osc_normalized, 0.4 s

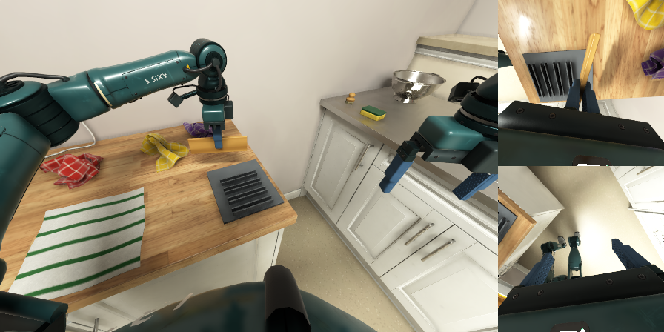R 361 -255 348, 0 0 -100, 1 -100 0, 110. L 523 156 290, 1 1 -100, 97 23 1, 7. Base. Head 8 42. Camera 112 12 587, 73 10 -67, 14 -99 0

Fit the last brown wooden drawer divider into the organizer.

[0.000, 0.000, 0.000, 0.000, 0.000, 0.000, -1.00, -0.104, 0.211, 0.036, -0.007, 0.012, -0.393, 0.99, 0.000, 0.000, 0.000, 0.000, 0.000]
